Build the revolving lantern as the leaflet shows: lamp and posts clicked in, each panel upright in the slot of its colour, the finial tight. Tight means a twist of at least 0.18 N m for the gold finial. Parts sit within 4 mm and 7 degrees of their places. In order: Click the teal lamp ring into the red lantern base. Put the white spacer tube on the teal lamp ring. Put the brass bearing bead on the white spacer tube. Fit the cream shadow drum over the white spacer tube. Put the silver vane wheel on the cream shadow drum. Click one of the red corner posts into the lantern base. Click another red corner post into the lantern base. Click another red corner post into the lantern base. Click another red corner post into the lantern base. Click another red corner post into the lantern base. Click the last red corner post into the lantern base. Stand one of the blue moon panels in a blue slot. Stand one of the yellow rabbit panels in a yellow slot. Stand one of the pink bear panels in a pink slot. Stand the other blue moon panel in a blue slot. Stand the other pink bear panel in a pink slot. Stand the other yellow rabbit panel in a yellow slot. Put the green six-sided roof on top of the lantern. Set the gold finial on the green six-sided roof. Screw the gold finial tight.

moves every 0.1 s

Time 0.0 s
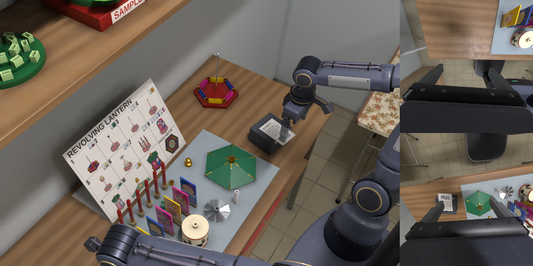C549 R575744464500600500437500422110e642663429 L466734331500600500562500578110e539664307

R501499499 L501499499
R501497499 L501496499
R501490500e500491500 L501490500e500491500
R501482500e500482500 L501482500e500482500
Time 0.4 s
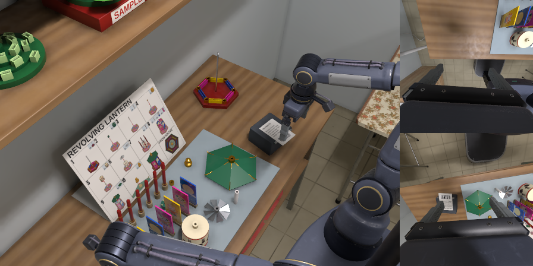C549 R575741464500600500437500422110e642662429 L466731332500600500562500578110e539662307

R501478500e500478500 L501478499e500478500
R501479499e500479500 L502478499e500479500
R501483499e500481500 L502483500e500481500
R501490499e500488500 L501490500e500488500
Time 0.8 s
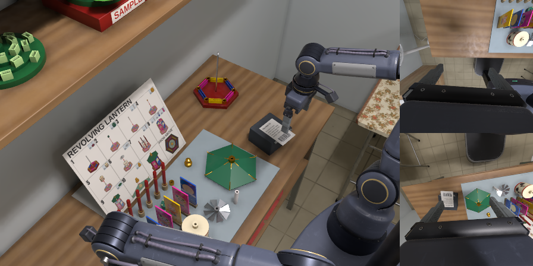C549 R575733464500600500437500422110e642653429 L466723332500600500562500578110e539653307

hold
hold
L501499499
hold
hold
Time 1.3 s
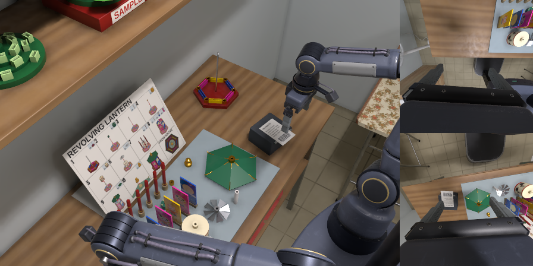C549 R575733464500600500437500422110e642652429 L466723331500600500562500578110e539653307

B500497504
B500492513
R502500501 B500486524
B500479535
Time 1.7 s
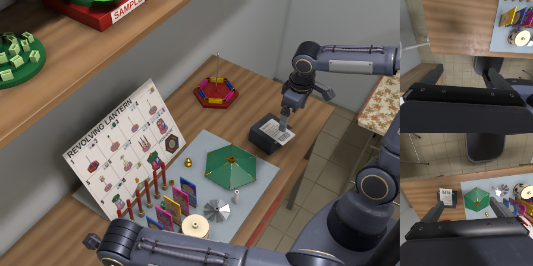C549 R572733465500600500441500419110e641652433 L470723327500600500558500581110e543653307

B500473545
B501467555
B501463562
B501458569
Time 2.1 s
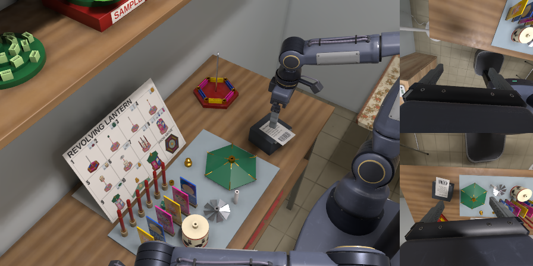C549 R562733470500600500456500410110e636652449 L485723317500600500543500590110e560652309

B501457572
B502454576
B502453578
B502453579
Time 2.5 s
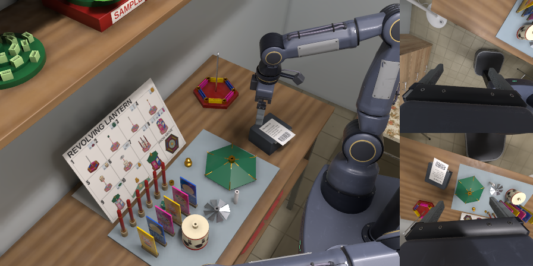C549 R549733474500600500478500402110e625652470 L509723307500600500521500598110e583652316

B502453578
B502456573
B502459568
B501462563
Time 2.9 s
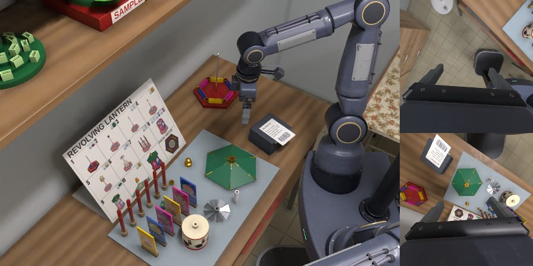C549 R535733475500600500500500400110e610652488 L532723303500600500500500600110e603652328

B501467556
B500472547
B500478537
B500484526
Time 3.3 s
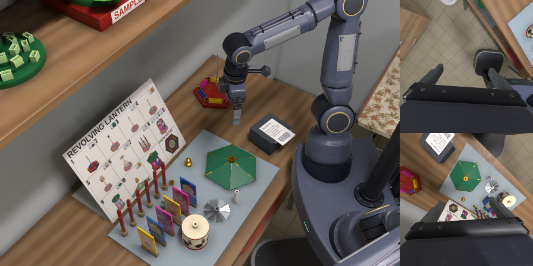C549 R527733474500600500513500401110e598652497 L547723303500600500487500599110e615652338

B500491515
hold
hold
hold
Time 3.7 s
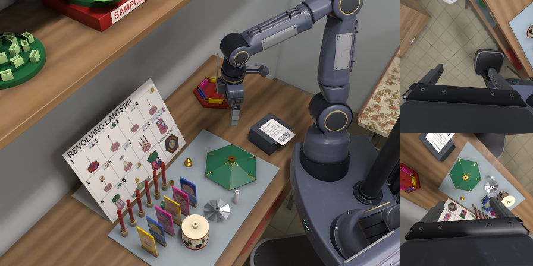C549 R526733473500600500515500401110e596652499 L549723303500600500485500599110e617652340

hold
hold
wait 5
R502499501
hold
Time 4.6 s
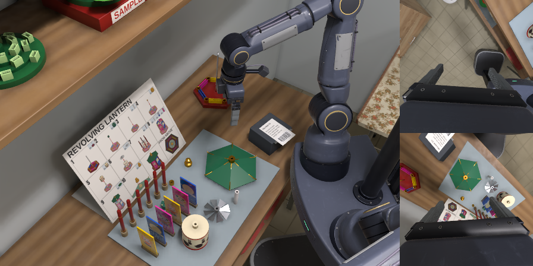C549 R526733473500600500515500401110e596652499 L549723303500600500485500599110e617652340

hold
hold
R495500493500492499460
R489501487500484498500
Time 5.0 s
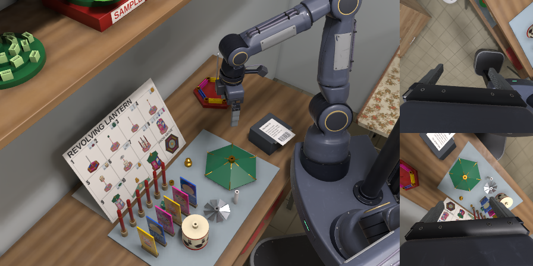C549 R524733471501600500522500403110e595652499 L549723303500600500485500599110e617652340

R486503485500481498500
R487505486501481498500
R488506488501481498500
R488507489501481499500
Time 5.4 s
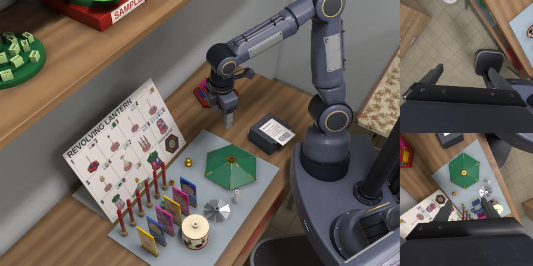C549 R518736466504600502549500413070e584653497 L549723303500600500485500599110e617652340

R487508489501481499500
R487509489501482499500
R487510490501482499500
R487511490501481499500
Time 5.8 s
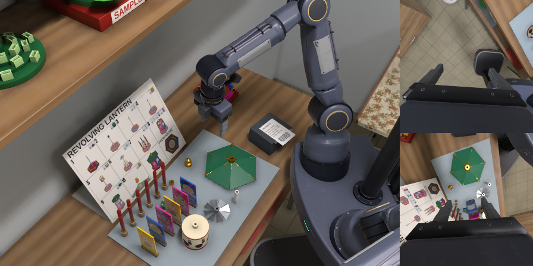C549 R512740461505600505572500430070e574656495 L549723303500600500485500599110e617652340

R487511490502481499500
R487511490502481499500
R487511491502481499500
R487512491502482499500
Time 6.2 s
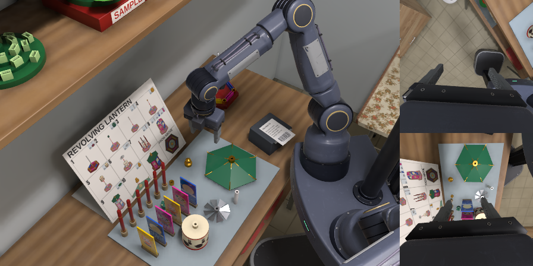C549 R506745456505599510589500454070e565659492 L549723303500600500485500599110e617652340

R487512490502482499500
R487512491502482500500
R487512491502481500500
R487512491502481500500
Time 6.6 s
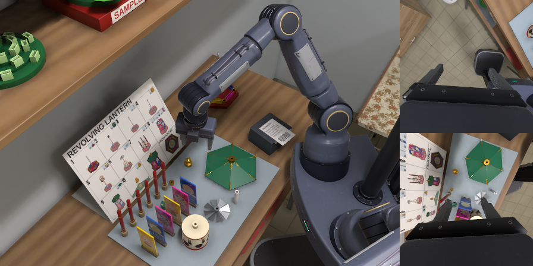C549 R500751452503599514598500480070e556663489 L549723303500600500485500599110e617652340

R486512491501482500500
R486512491502482500500
R486512491502482501500
R487512490502481501500
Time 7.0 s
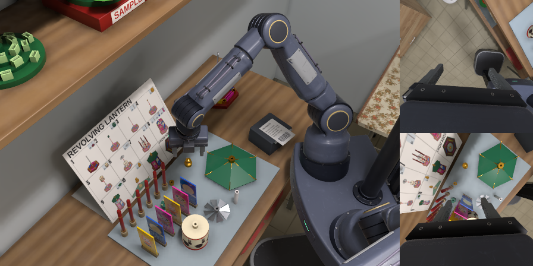C549 R493756447499598518600500508070e549668486 L549723303500600500485500599110e617652340

R486511490502481501500
R486511490502482501500
R486512491502482501500
R486512490502481501500
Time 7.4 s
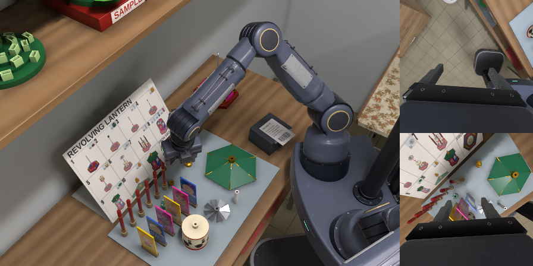C549 R487762443493598520593500536070e543672482 L549723303500600500485500599110e617652340

R486511490502481501500
R485511490501481501500
R485511489501481502500
R485511489502482502500
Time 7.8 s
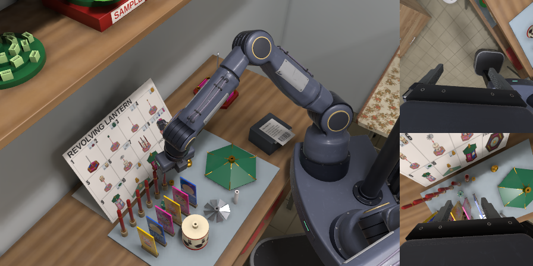C549 R480767438485597519579500561070e539677479 L549723303500600500485500599110e617652340

R485510489502481502500e488514495
R485509489501482502500
R486508490501483502500
R488506491501485502500
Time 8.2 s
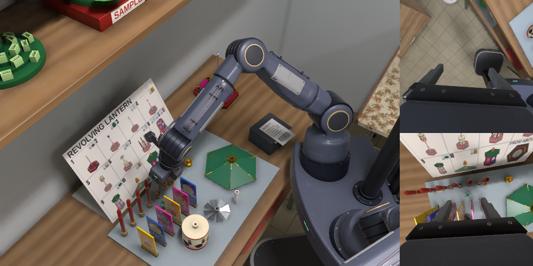C549 R474771434479596517563500578070e534682477 L549723303500600500485500599110e617652340

R493503494500491501500
hold
hold
hold
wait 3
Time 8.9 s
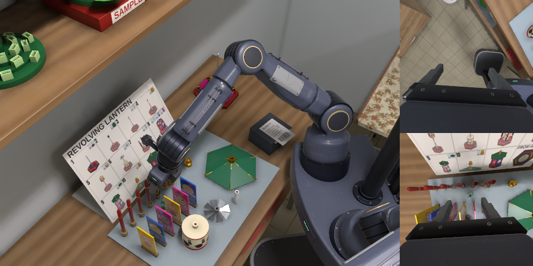C549 R472772432477596515556500583070e533683476 L549723303500600500485500599110e617652340

R500509501498500496500
R500519501495500492500
R501524502493500490500
R502524501492500490500
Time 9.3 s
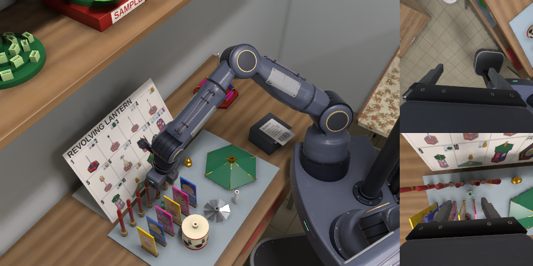C549 R472778432487599510556499583070e530689478 L549723303500600500485500599110e617652340

R502524500492500490500
R501523500493500491500
R501522501496500494500
R501522501
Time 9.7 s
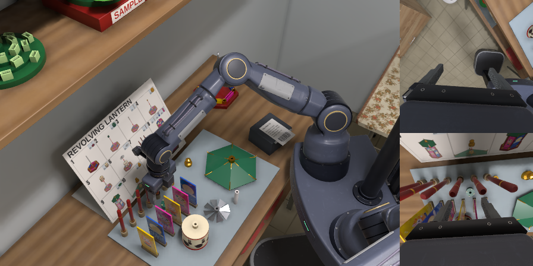C549 R472789432500600500556500583070e525699480 L549723303500600500485500599110e617652340

R501522501
R501521500
R500521500
R500522501
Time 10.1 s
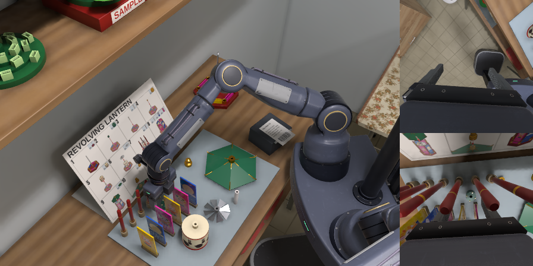C549 R472799432500600500556500583070e523704479 L549723303500600500485500599110e617652340

R501521501
R501521501
R501518500
R501514501
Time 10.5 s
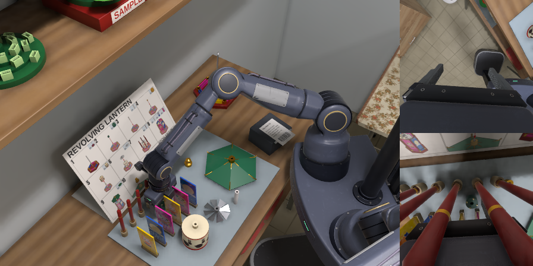C549 R472808432500600500556500583070e521709478 L549723303500600500485500599110e617652340

R501508501
hold
hold
R501499500500500500460
R501499500500500500460
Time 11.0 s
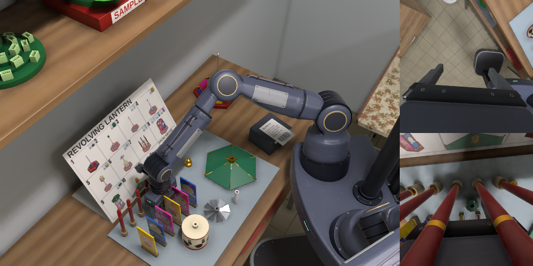C549 R472810432500600500556500583070e521711478 L549723303500600500485500599110e617652340

R501499501500500500460
hold
R501499501500500500460
R501499500500500500460
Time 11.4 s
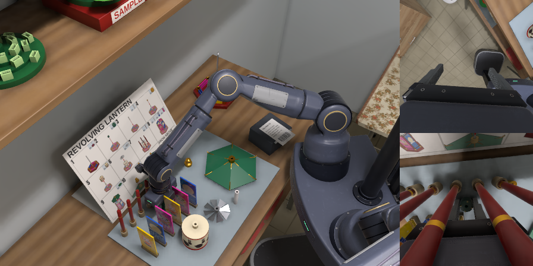C549 R472810432500600500556500583030e521711478 L549723303500600500485500599110e617652340

R500499500500500501470
hold
R501499501500500500500
hold
hold
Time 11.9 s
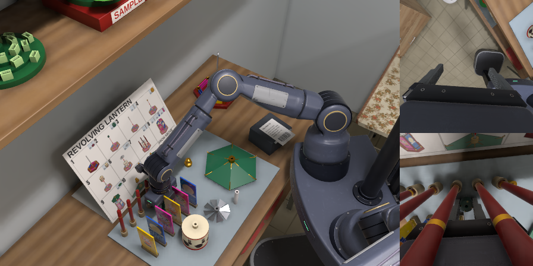C549 R472810432500600500556500583029e521711478 L549723303500600500485500599110e617652340

R501488500e501497504
R501476500
R501470501
R501470501
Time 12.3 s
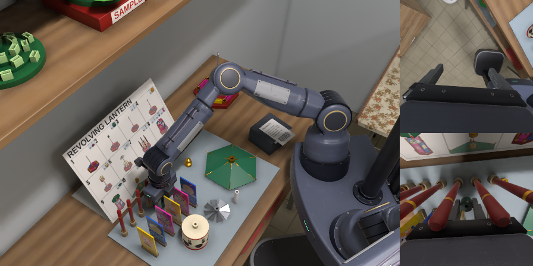C549 R472800432500600500557500583029e522706479 L549723303500600500485500599110e617652340

R501470500
R501468501500501500500
R503463504500506500500
R505457508500511500500
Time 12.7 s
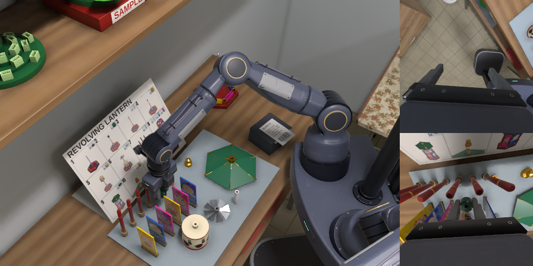C549 R472785433500600500561500579029e526698481 L549723303500600500485500599110e617652340

R507454515500515500500
R509457521500518500500
R512468529500519499500
R515479535500519499500
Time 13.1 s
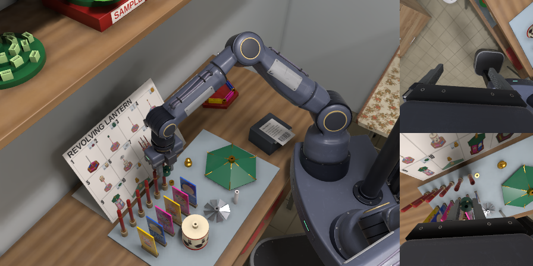C549 R477769443500600500580500560029e534685487 L549723303500600500485500599110e617652340

R517493541500518500500
R518504545500517500500
R519514547500517500500e518494528
R519519548500516500500e516497526
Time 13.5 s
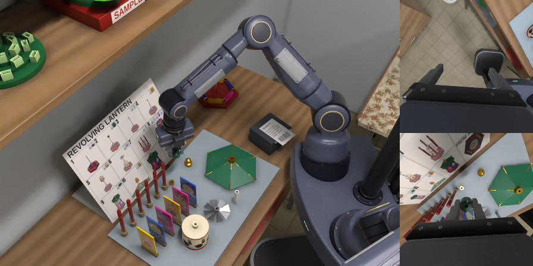C549 R484773463500600500593500537029e543679499 L549723303500600500485500599110e617652340

R519521547500515500500
R519522548500515500500
R519522547500514500500
R518521546500514500500
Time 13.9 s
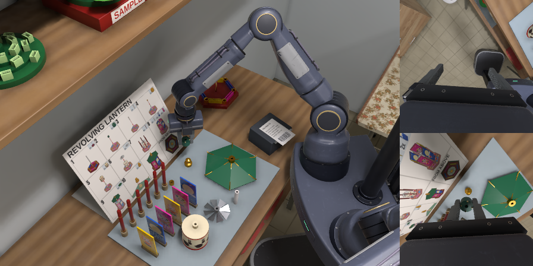C549 R492782483500600500599500515029e549677508 L549723303500600500485500599110e617653340

R519522547500515500500
R519522547500515500500
R519522548500515500500
R518521547500515500500
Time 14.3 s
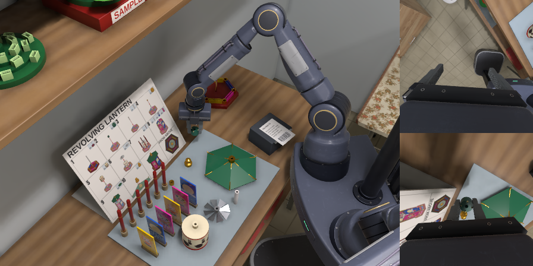C549 R500792504500600500600500492029e554679515 L549723303500600500485500599110e617653340

R518521546500515500500
R518522546500515500500
R518523546501514500500
R517523545501514500500
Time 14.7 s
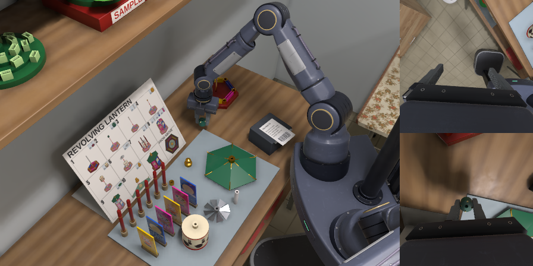C549 R507802524501600500596500470029e557683523 L549723303500600500485500599110e617653340

R514521537500513500500
R510519530500510500500
R506514516500505500500
R502510505
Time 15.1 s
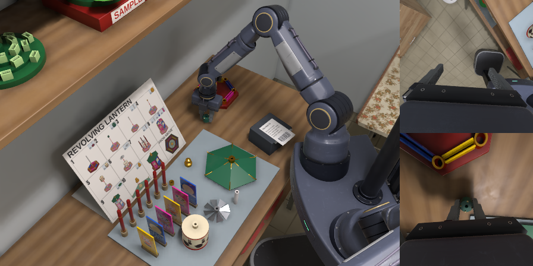C549 R511810535501600500591499459029e558689528 L549723303500600500485500599110e617653340

R501507500
R501506499501500501510
R501504499
hold
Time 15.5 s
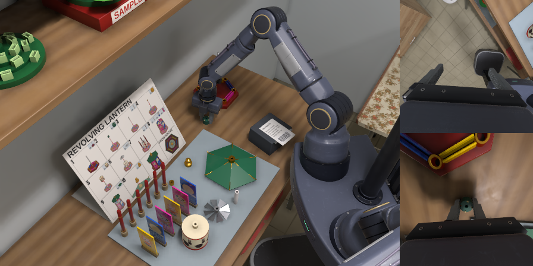C549 R510813534500600501591500459030e557691528 L549723303500600500485500599110e617653340

hold
hold
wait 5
R500499499
hold
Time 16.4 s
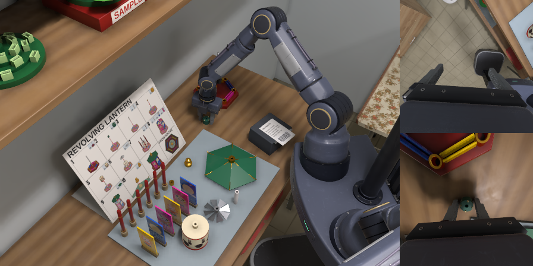C549 R510812534500600501591500459039e556691528 L549723303500600500485500599110e617653340

hold
R501499500
hold
R501499500501500499500
R501499500506500497500
R501499500512500495500
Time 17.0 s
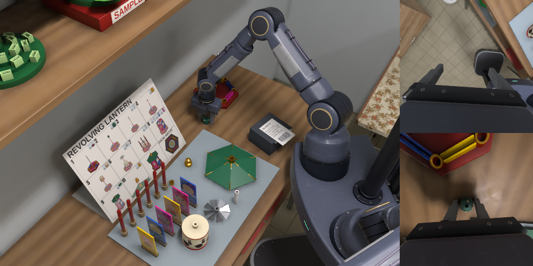C549 R510812535503600507591500459039e555690526 L549723303500600500485500599110e617653340

R501499500515500493500
R501498501515500493500
R501498501515500493500e478502475
R502499501515500493500
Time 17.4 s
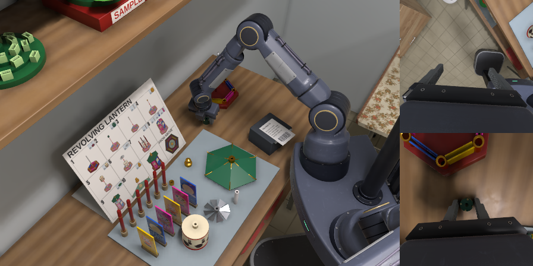C549 R511812535513595529591500459039e544689515 L549723303500600500485500599110e617653340

R502499501516500493500
R502498501516500493500
R501498501516500493500
R501498501515500493500
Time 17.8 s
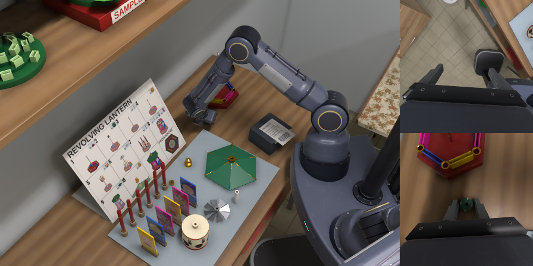C549 R511812536523583550591500459039e535693503 L549723303500600500485500599110e617653340

R501498501514500494500
R501498501512500495500
hold
R501499499502500499500
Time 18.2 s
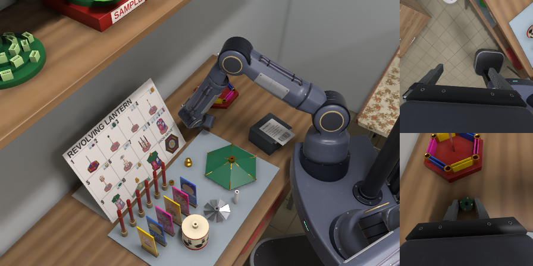C549 R511811536527574561591500459039e530697495 L549723303500600500485500599110e617653340

R501499500
R501500500500500500461
hold
hold
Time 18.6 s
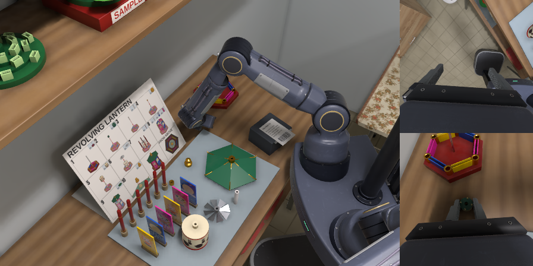C549 R511811536528574561591500459029e529697495 L549723303500600500485500599110e617653340

hold
hold
hold
R501489500
R501477502
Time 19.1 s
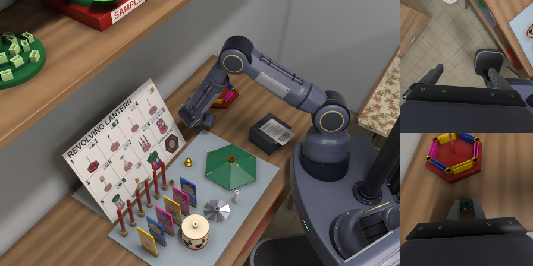C549 R511808536527574561591500459029e530696495 L549723303500600500485500599110e617653340

R504465512500501500500
R508456522
R510452526500502500500
R509451525500502500500
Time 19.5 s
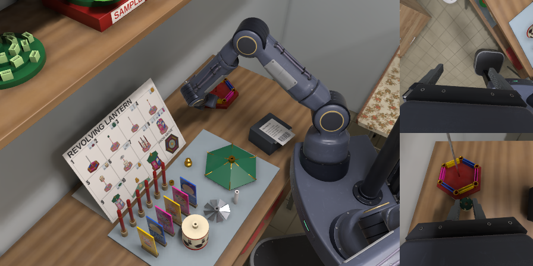C549 R514789545529574560590500457029e539683499 L549723303500600500485500599110e617653340

R508451524500502500500
R508450524500502500500
R508449524501502499500
R508451524501502499500
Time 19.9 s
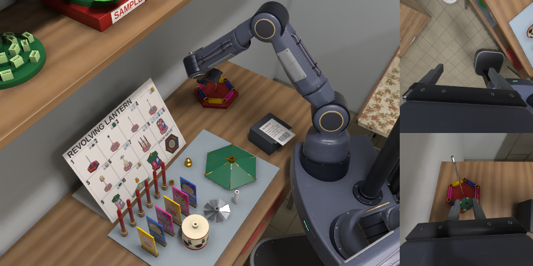C549 R517768555531574560589500455029e552672502 L549723303500600500485500599110e617653340

R508452526500502500500
R508457527500502500500
R507469525
R506482520501501500500
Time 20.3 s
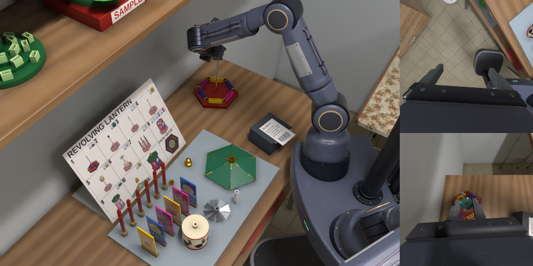C549 R520752566532574559588500452029e561666504 L549723303500600500485500599110e617653340

R503492512
hold
hold
hold
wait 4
